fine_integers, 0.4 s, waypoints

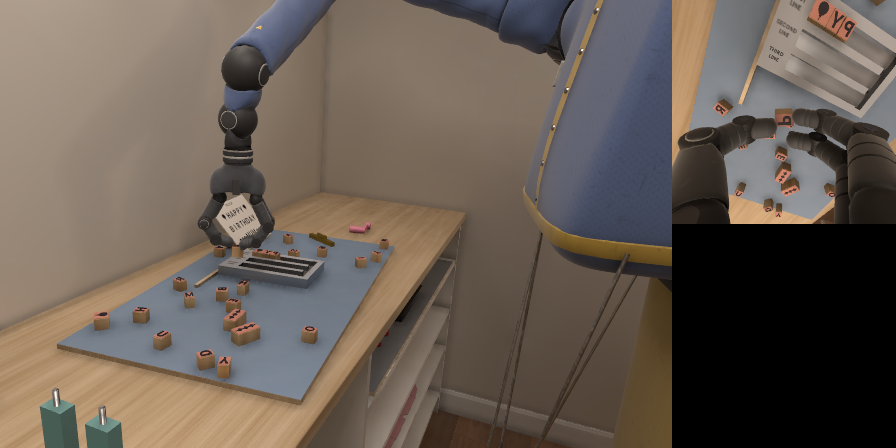R 729 -82 103, 0 1 -100, -95 -32 0, 14, tips 0 -20 158, 15 19 161, -15 14 159. Base. Camera 328 868 455, 19 -94 -28, -98 -21 5
72936,-8223,10273,-25428,18281,82,1393,0,-2012,15847,1517,1861,16057,-1517,1400,15855,0,0,0

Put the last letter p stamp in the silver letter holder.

69854,-15042,9787,-30298,8154,53,0,0,-1758,15697,1517,1452,15889,-1517,1390,15862,3,-1,-3
